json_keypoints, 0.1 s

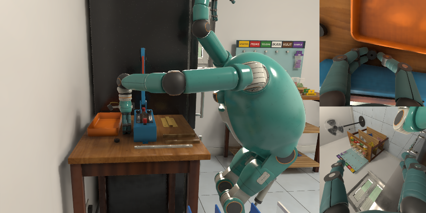R 119 -243 624, -49 -50 -71, 70 26 -66, 126, tips 0 -75 146, 12 74 147, -12 74 147. L 616 149 18, 0 1 -100, 28 -96 -1, 20, tips 0 19 145, 12 -18 146, -12 -18 146. Base. Camera 386 1253 381, 6 -97 -21, -100 -7 1
{"right": {"points": [177.6, -182.4, 709.8, 67.9, -261.8, 672.4, 170.6, -223.9, 575.8], "thumb": [0.0, -74.9, 145.6], "index": [11.5, 73.6, 146.7], "middle": [-11.5, 73.6, 146.7]}, "left": {"points": [617.0, 148.1, 138.0, 622.1, 129.9, 17.8, 610.9, 168.0, 18.1], "thumb": [0.0, 18.6, 145.1], "index": [11.5, -18.4, 146.1], "middle": [-11.5, -18.1, 146.2]}, "base": [0.0, 0.0, 0.000]}

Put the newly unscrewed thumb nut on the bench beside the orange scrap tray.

{"right": {"points": [177.8, -182.4, 709.8, 68.1, -261.8, 672.4, 170.8, -223.9, 575.7]}, "left": {"points": [617.1, 148.3, 138.0, 623.4, 125.9, 17.9, 609.7, 172.3, 18.2], "thumb": [0.0, 22.3, 145.1], "index": [11.5, -22.9, 146.1], "middle": [-11.5, -21.9, 146.2]}}
